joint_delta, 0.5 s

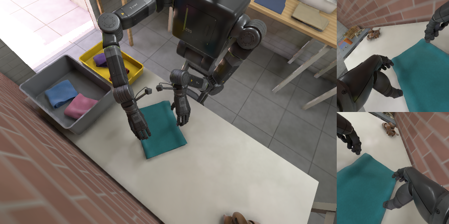R joints 83 16 -103 69 104 -38 -14, 530 38 102, -11 6 -99, 48 88 0, 80, tips 15 -1 124, 21 94 126, 4 94 125, -13 95 122, -27 96 107. L joints 10 -4 -30 120 -39 -115 67, 384 127 103, 10 -7 -99, -56 -83 0, 80, tips 15 1 124, 21 -94 125, 4 -94 125, -13 -94 122, -28 -95 107. Torso joints 351. Base. Camera 718 256 892, -38 -20 -90, -59 80 7

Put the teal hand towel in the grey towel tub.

R500501500501500500500501t500500500i500500500m500500500r500500500l500500500 L500500499501499499500501t500500500i500500500m500499500r500501500l500501500 B500481501
